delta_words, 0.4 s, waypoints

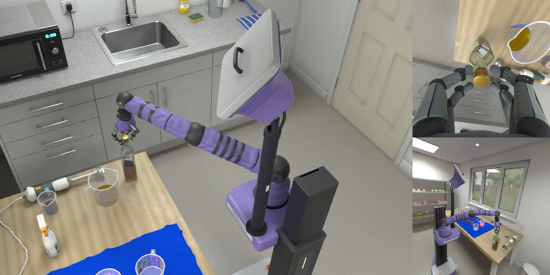R -352 1371 1438, -13 98 13, -69 1 -73, 29, tips 19 -22 146, 18 23 146, -18 25 146, -18 -24 146. Camera 2458, 1 69 73, 100 -2 0

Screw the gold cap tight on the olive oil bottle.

R down 1 open 5t499497500i500502500m500500500r500499500
